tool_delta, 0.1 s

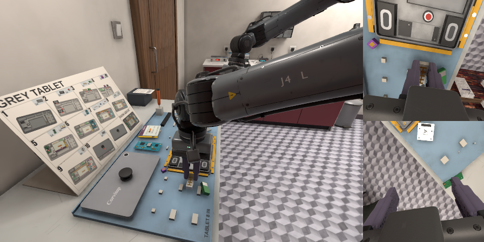R 200 251 710, -19 96 -19, -71 0 70, 94. L 24 352 352, 0 100 -1, 98 0 -22, 16. Base. Camera 395, -1 47 88, 100 1 0

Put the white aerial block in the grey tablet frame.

R500500500 L510494490500500500496 B500500500
